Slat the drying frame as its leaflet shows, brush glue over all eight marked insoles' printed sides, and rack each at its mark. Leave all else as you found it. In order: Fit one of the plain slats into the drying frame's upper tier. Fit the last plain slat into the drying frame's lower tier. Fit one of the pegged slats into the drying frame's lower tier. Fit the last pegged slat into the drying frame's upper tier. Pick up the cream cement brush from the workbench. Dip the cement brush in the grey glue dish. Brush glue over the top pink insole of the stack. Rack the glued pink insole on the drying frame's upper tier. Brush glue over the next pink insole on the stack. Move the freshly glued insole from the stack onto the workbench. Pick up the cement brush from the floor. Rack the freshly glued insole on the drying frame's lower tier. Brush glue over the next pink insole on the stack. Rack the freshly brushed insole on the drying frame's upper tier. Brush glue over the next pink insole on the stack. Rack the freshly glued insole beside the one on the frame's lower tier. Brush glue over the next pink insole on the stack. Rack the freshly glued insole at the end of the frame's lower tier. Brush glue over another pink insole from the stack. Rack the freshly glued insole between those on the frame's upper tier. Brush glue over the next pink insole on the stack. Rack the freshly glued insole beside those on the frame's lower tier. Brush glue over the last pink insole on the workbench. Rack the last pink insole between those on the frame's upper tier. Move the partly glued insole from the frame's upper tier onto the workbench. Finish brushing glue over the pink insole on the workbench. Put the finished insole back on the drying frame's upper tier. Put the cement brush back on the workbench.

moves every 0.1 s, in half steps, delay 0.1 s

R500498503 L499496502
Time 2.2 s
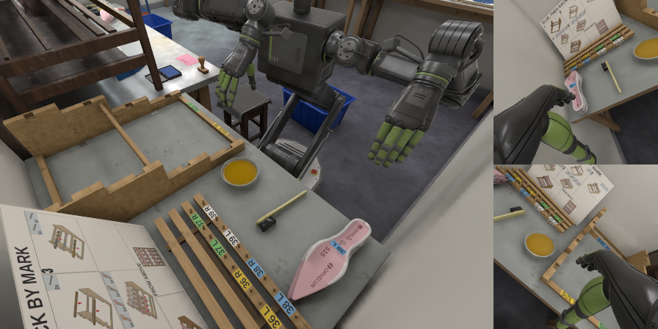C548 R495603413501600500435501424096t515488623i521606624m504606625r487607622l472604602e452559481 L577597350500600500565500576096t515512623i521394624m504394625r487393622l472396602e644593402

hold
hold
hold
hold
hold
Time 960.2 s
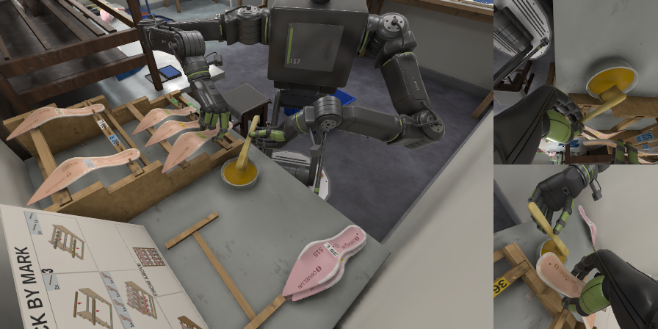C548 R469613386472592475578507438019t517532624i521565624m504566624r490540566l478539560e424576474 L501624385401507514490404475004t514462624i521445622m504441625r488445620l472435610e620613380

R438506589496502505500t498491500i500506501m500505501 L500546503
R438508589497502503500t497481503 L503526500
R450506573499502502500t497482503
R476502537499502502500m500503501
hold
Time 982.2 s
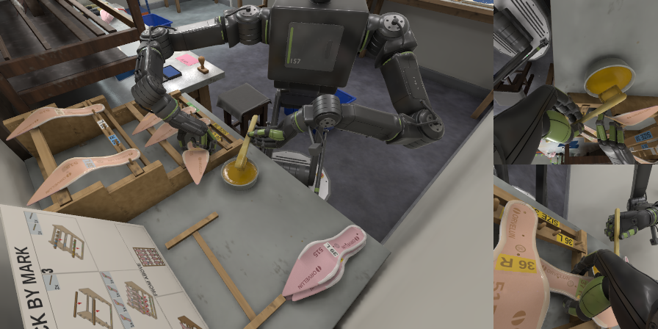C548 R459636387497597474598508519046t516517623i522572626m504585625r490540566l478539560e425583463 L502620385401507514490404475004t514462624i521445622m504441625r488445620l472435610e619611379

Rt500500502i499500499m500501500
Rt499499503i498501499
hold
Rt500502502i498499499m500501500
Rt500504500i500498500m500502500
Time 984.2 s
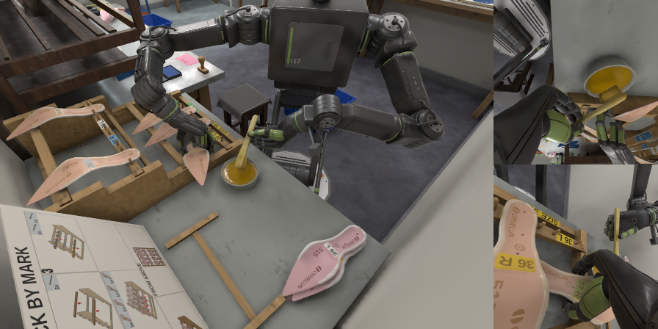C548 R458636387497597474598508519056t514511624i521580625m504583625r490540566l478539560e425583463 L502620385401507514490404475004t514462624i521445622m504441625r488445620l472435610e619611379

R503498503497500500500
R502498504496498499500
R500498506490494496500
R500500506486494495500
R499500507483492496500
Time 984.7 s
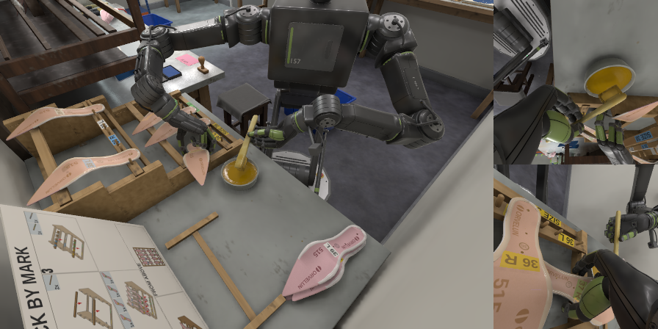C548 R458636387500595468597507522056t514511624i521580625m504583625r490540566l478539560e425583467 L502620385401507514490404475004t514462624i521445622m504441625r488445620l472435610e619611379

R499500507481492494500
R499500507482492493500
R499500507484490494500
R500500506483490496500
R500500506481492494500
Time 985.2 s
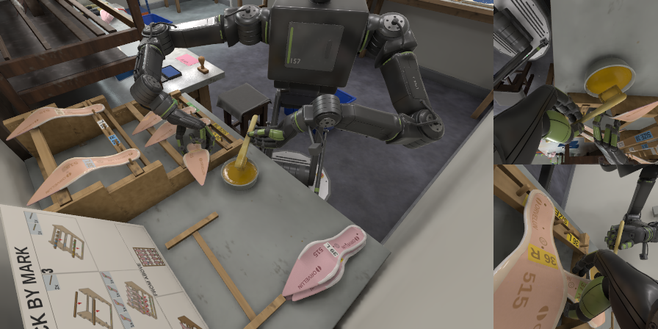C548 R458637388509588453595506529056t514511624i521580625m504583625r490540566l478539560e424583473 L502620385401507514490404475004t514462624i521445622m504441625r488445620l472435610e619611379

R500498506484492494500
R499500507488494495500
R500500503491496498500
R502500501496498499500
R502498501
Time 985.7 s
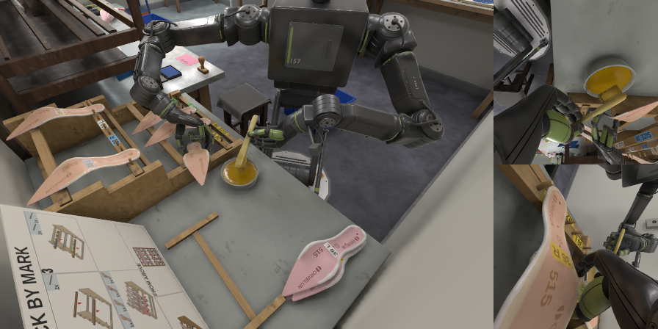C548 R458637389515582445594505533056t514511624i521580625m504583625r490540566l478539560e424583477 L502620385401507514490404475004t514462624i521445622m504441625r488445620l472435610e619611379

hold
hold
hold
hold
R500496503501496496500
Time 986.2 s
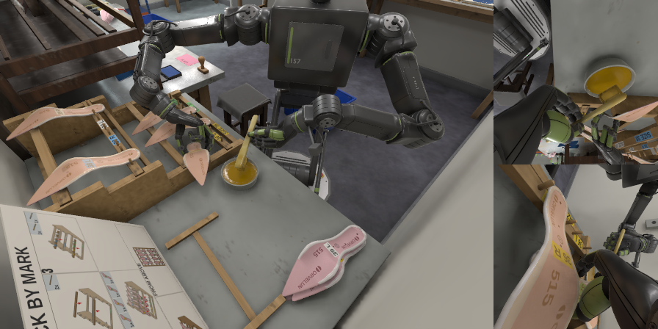C548 R458637389515582445594505533056t514511624i521580625m504583625r490540566l478539560e424583477 L502620385401507514490404475004t514462624i521445622m504441625r488445620l472435610e619611379

R500494503502494491500
R502494501502496494500
hold
hold
hold
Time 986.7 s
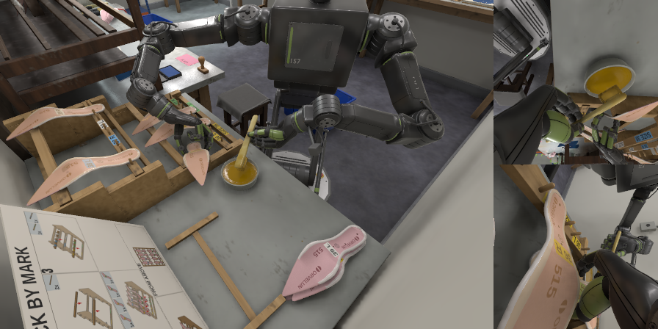C548 R458636389520582447593501536056t514511624i521580625m504583625r490540566l478539560e424584476 L502620385401507514490404475004t514462624i521445622m504441625r488445620l472435610e619611379

Rt501507500i500495500m500494500
Rt502509500i500492500m500491500
hold
hold
Rt501508500i499494499m500495499
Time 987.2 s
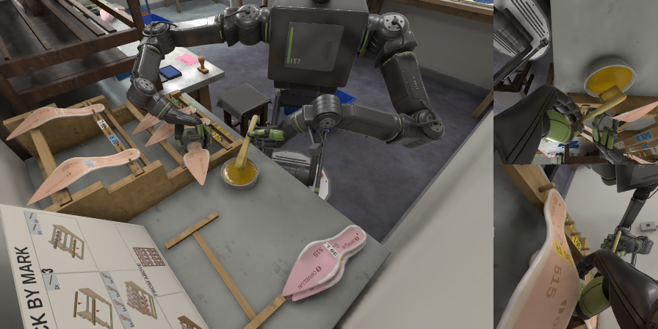C548 R458636389520582447593501536045t515516624i521575626m504576626r490540566l478539560e424584476 L502620385401507514490404475004t514462624i521445622m504441625r488445620l472435610e619611379

Rt501511500i499493499m500494499
Rt502513500i499491499m500493499
Ri500490499m501492499
Ri500489498m501491498
Rt501513499
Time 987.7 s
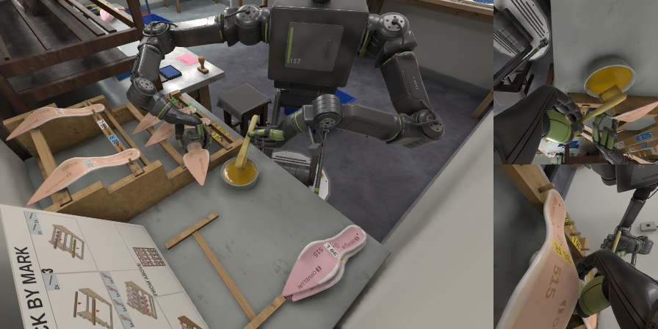C548 R458636389520582447593501536043t516516626i521573626m504574626r490540566l478539560e424584476 L502620385401507514490404475004t514462624i521445622m504441625r488445620l472435610e619611379

hold
hold
hold
hold
R501492498
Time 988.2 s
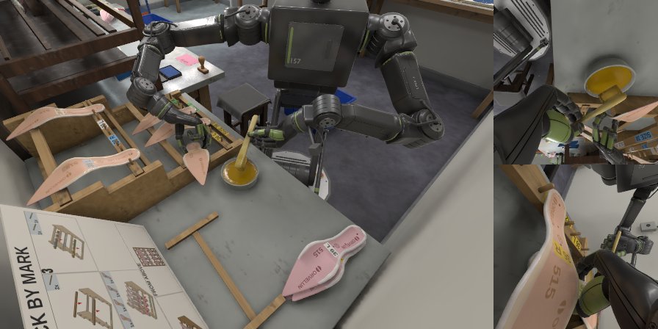C548 R458636389520582447593501536043t515515626i521572626m505573626r490540566l478539560e424583476 L502620385401507514490404475004t514462624i521445622m504441625r488445620l472435610e619611379

R503484497
R505476494
R508468494500498500500
R511462494
R511460491
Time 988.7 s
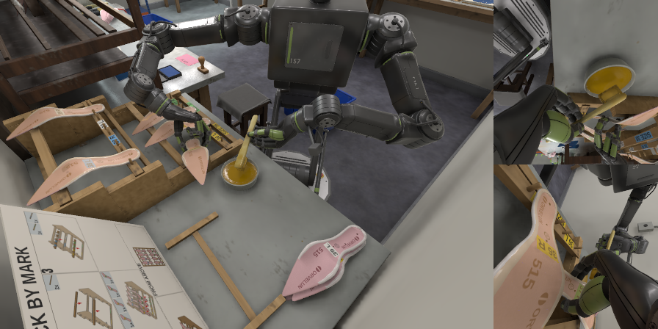C548 R459630387520582447593501537043t516514626i521571625m505572625r490540566l478539560e424583474 L502620385401507514490404475004t514462624i521445622m504441625r488445620l472435610e619611379

R511462491
R509468492
R507482495
hold
hold
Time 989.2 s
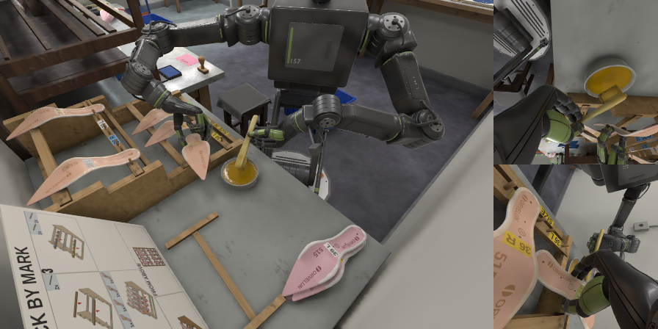C548 R460624385520582447593501537043t516514626i521571625m505572625r490540566l478539560e424582472 L502620385401507514490404475004t514462624i521445622m504441625r488445620l472435610e619611379

hold
hold
hold
hold
R510474504503504503500
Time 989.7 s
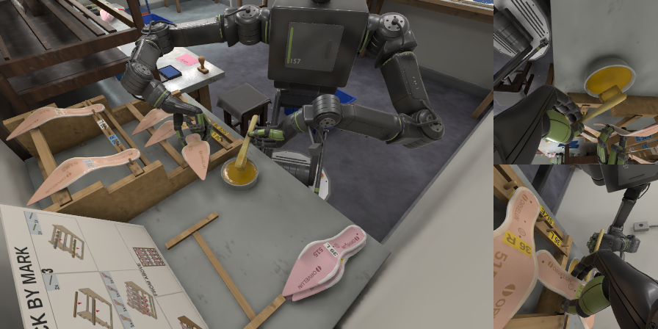C548 R460624385520582447593501537043t516514626i521571625m505572625r490540566l478539560e424582472 L502620385401507514490404475004t514462624i521445622m504441625r488445620l472435610e619611379

R519450506506508505500
R523438507508510507500
R522440511508512507500e498480499
R514454520507518504500e497478521
R502472531506524502500
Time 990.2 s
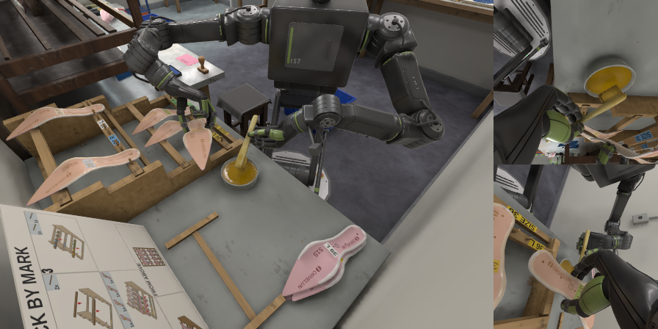C548 R464611388509586451597504526043t516514626i521571625m505572625r490540566l478539560e424578473 L502620385401507514490404475004t514462624i521445622m504441625r488445620l472435610e619611379

R493486539504528501500
R489494540503528500500
R488498538503526497500
R488498538503528497500
R488498538503528500500
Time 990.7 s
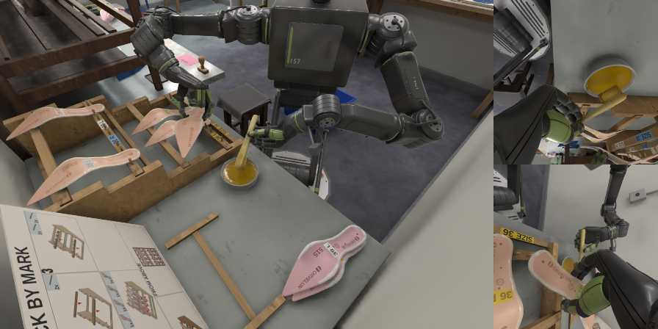C548 R460609398497588453600503499043t516514626i521571625m505572625r490540566l478539560e425574490 L502620385401507514490404475004t514462624i521445622m504441625r488445620l472435610e619611379

R488496538503526500500
R487496539501526498500
R486498538501528498500
R486500538503528500500
R484500539503526500500
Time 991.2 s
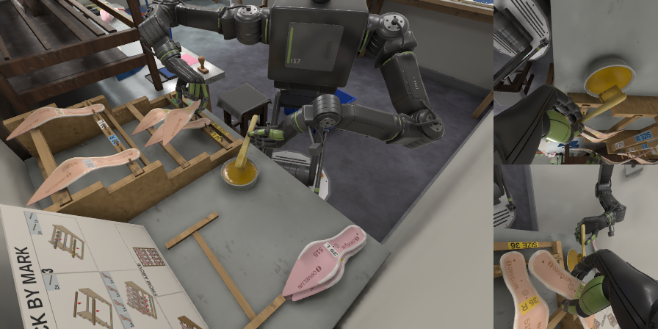C548 R455609408485589457596503473043t516514626i521571625m505572625r490540566l478539560e429570506 L502620385401507514490404475004t514462624i521445622m504441625r488445620l472435610e619611379

R480498544503526500500
R476498546503528500500
R474500549503528500500e537490564
R468502552500526500500
R456504557500526500500
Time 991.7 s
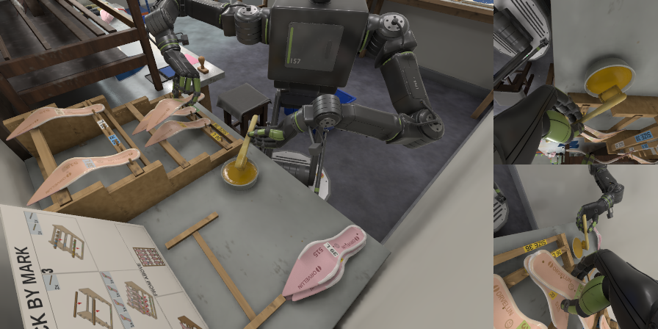C548 R447610422475590464586504450043t516514626i521571625m505572625r490540566l478539560e439566523 L502620385401507514490404475004t514462624i521445622m504441625r488445620l472435610e619611379

R449504562502524501500
R445504563502522501500
R442506561501518498500
R440508559500518500500
R443510556500516500500
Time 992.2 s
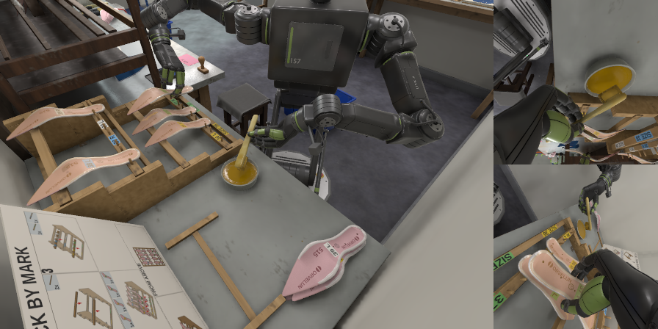C548 R431612439468590470574504433043t516514626i521571625m505572625r490540566l478539560e452566536 L502620385401507514490404475004t514462624i521445622m504441625r488445620l472435610e619611379

R449518549502512501500
R458528535502508501500
R469532523
R477530514
R489518506
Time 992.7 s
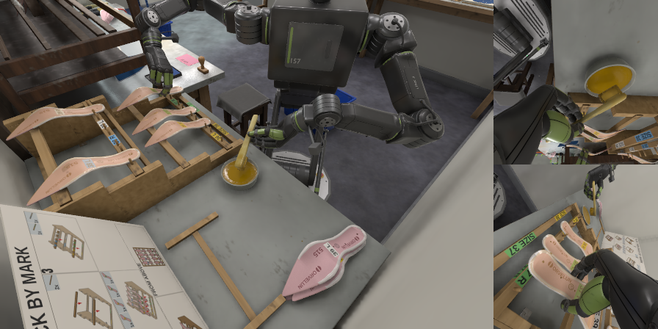C548 R420620448467590472570504429043t516514626i521571625m505572625r490540566l478539560e455568539 L502620385401507514490404475004t514462624i521445622m504441625r488445620l472435610e619611379

hold
hold
hold
hold
hold
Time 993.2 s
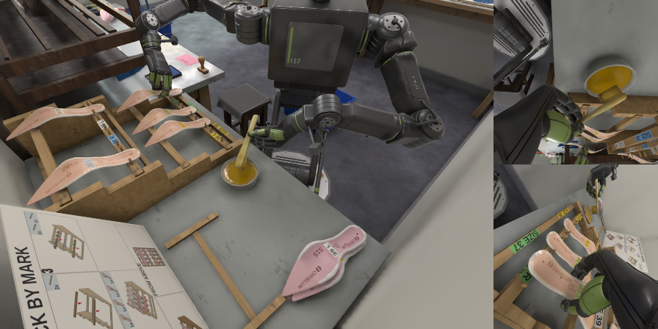C548 R420620448466590472570504429043t516514626i521571625m505572625r490540566l478539560e455568539 L502620385401507514490404475004t514462624i521445622m504441625r488445620l472435610e619611379

R500498497
hold
hold
hold
hold
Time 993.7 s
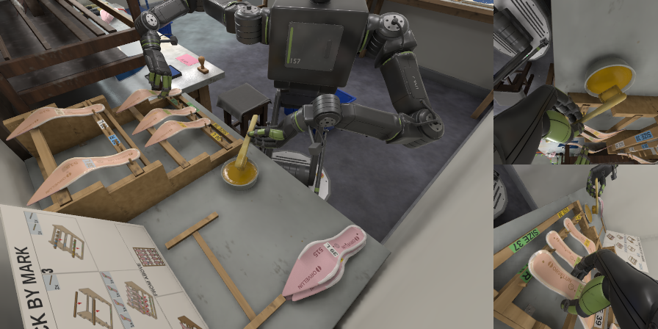C548 R420620448466590472570504429043t516514626i521571625m505572625r490540566l478539560e455568539 L502620385401507514490404475004t514462624i521445622m504441625r488445620l472435610e619611379

hold
hold
hold
hold
hold
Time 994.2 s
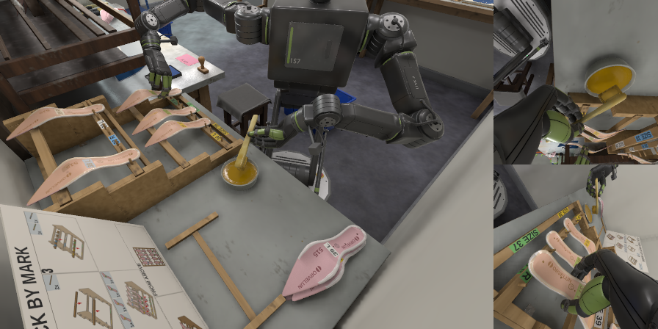C548 R420620448466590472570504429043t516514626i521571625m505572625r490540566l478539560e455568539 L502620385401507514490404475004t514462624i521445622m504441625r488445620l472435610e619611379

hold
hold
hold
hold
R502512501500502500500
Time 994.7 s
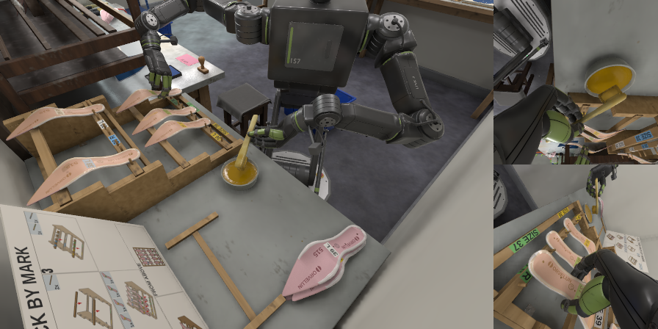C548 R420620448466590472570504429043t516514626i521571625m505572625r490540566l478539560e455568539 L502620385401507514490404475004t514462624i521445622m504441625r488445620l472435610e619611379

R502528501501504498500
R500534500
R500532500
R501524498
R503514500
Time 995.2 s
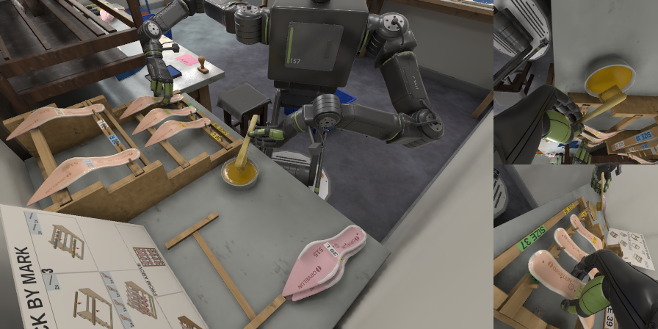C548 R420629448467590473569504428043t516514626i521571625m505572625r490540566l478539560e454570539 L502620385401507514490404475004t514462624i521445622m504441625r488445620l472435610e619611379

R503506500
hold
hold
hold
R501498498t497486498i500511500m500509500
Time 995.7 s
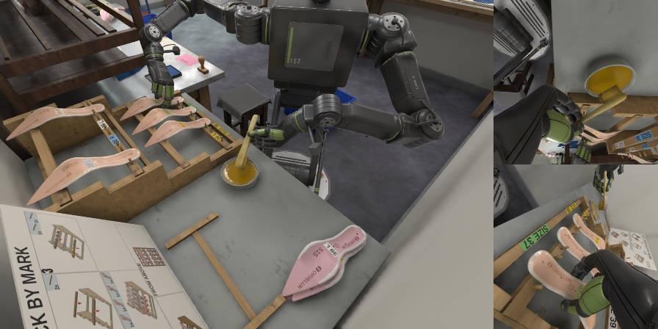C548 R420630448466590473569504428043t516514626i521571625m505572625r490540566l478539560e454570539 L502620385401507514490404475004t514462624i521445622m504441625r488445620l472435610e619611379

Rt496481497i499512500
Rt496480497i499512500m501509500
Rt499493499i500510500m500509500
Rt501507501i501504500m500505500
Rt501513501i501500500m499502500
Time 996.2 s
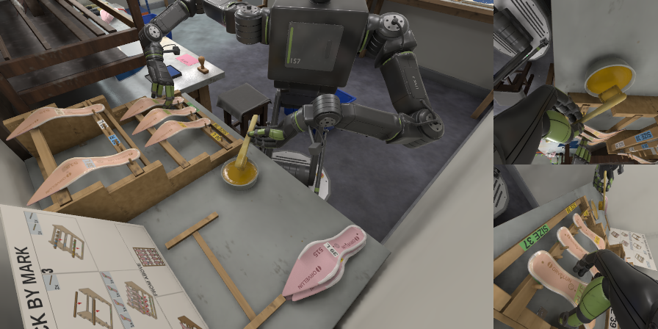C548 R420630448467590473569504428073t513498624i521586626m505585625r490540566l478539560e454570539 L502620385401507514490404475004t514462624i521445622m504441625r488445620l472435610e619611379

Rt501511501
Rt501507500
hold
Rt500502500
hold
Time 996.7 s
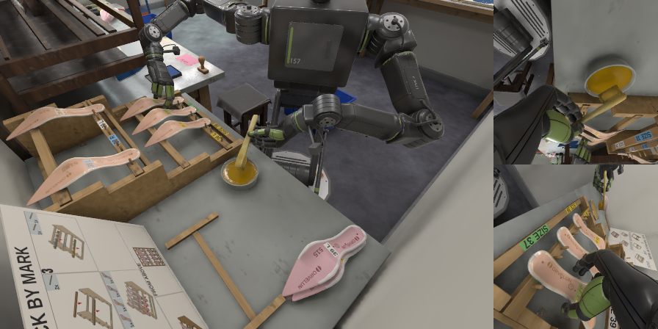C548 R420630448467590473569504428060t514510624i521584625m504585625r490540566l478539560e454570539 L502620385401507514490404475004t514462624i521445622m504441625r488445620l472435610e619611379

hold
hold
hold
hold
hold
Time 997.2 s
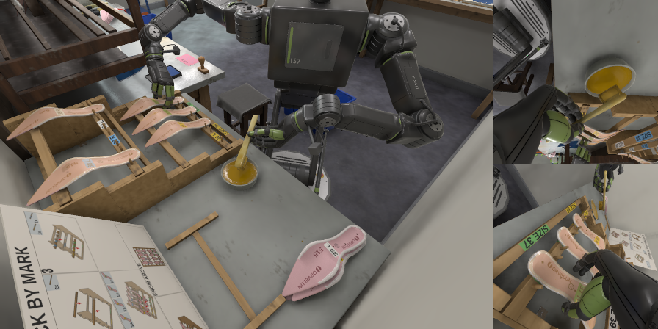C548 R420630448467590473569504428059t514510625i521584625m504585625r490540566l478539560e454570539 L502620385401507514490404475004t514462624i521445622m504441625r488445620l472435610e619611379

hold
hold
hold
hold
hold
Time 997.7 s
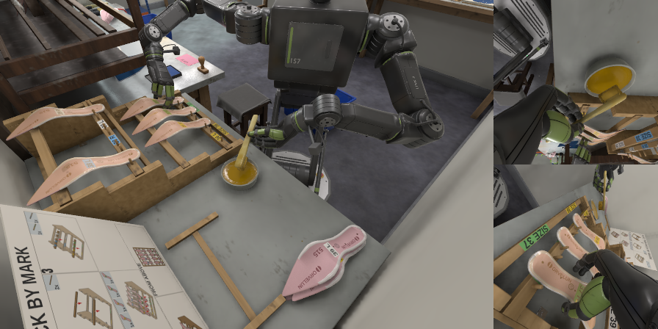C548 R420630448467590473569504428059t514510625i521584625m504585625r490540566l478539560e454570539 L502620385401507514490404475004t514462624i521445622m504441625r488445620l472435610e619611379

hold
hold
hold
hold
hold
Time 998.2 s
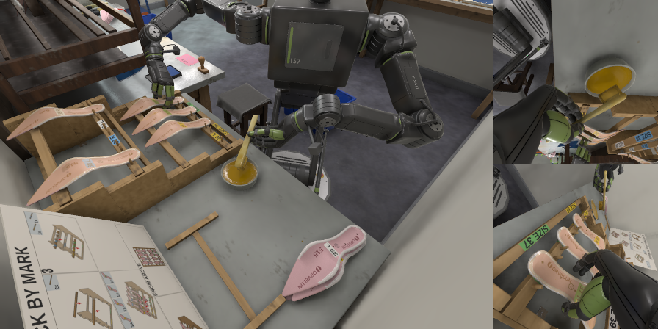C548 R420630448467590473569504428059t514510625i521584625m504585625r490540566l478539560e454570539 L502620385401507514490404475004t514462624i521445622m504441625r488445620l472435610e619611379

hold
hold
hold
hold
hold
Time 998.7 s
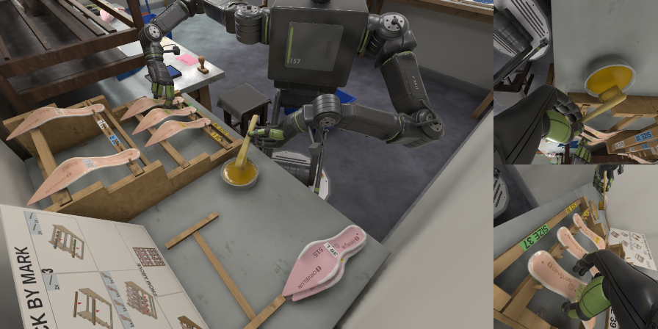C548 R420630448467590473569504428059t514510625i521584625m504585625r490540566l478539560e454570539 L502620385401507514490404475004t514462624i521445622m504441625r488445620l472435610e619611379

hold
hold
hold
hold
hold
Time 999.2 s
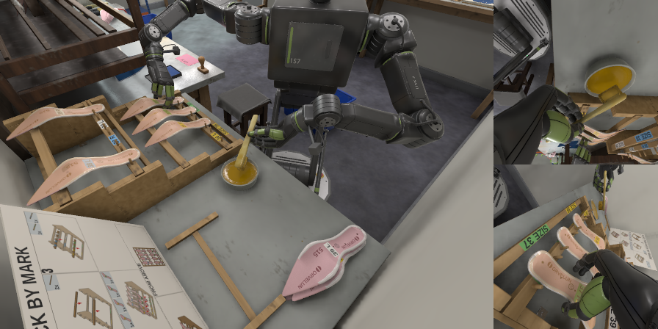C548 R420630448467590473569504428059t514510625i521584625m504585625r490540566l478539560e454570539 L502620385401507514490404475004t514462624i521445622m504441625r488445620l472435610e619611379

hold
hold
R503470500t501504500i503496500m502495500 L507492480500492500500
R505444494i503490500m502490500 L514484457498484499500
R519438472498494499500t501504500m502495500 L523476435497476500500
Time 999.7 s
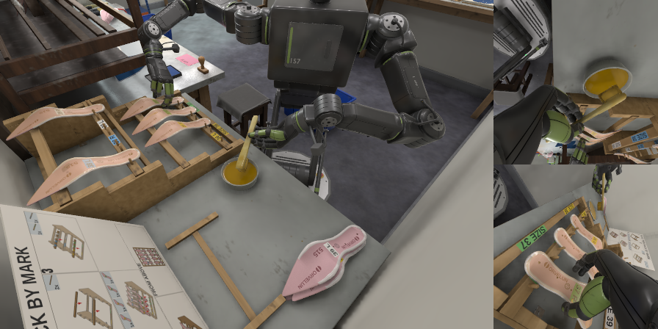C548 R420624448466590473569504428053t514513625i523580626m506580626r490540566l478539560e455569539 L503619380401507508491404475004t514462624i521445622m504441625r488445620l472435610e621610379

R535446445495486496500t501504500i500495500m501495500 L527472417499468502500
R546466423492480493500t500504500i500498500m500497500 L528470407499464502500
R554486411491478492500t500504500 L526472406499464502500
R556494408491476492500i500498500 L523478406499464502500
R556494408492476493500t501509498i499495499m500495498r500501498l501500498 L525482405497464500500
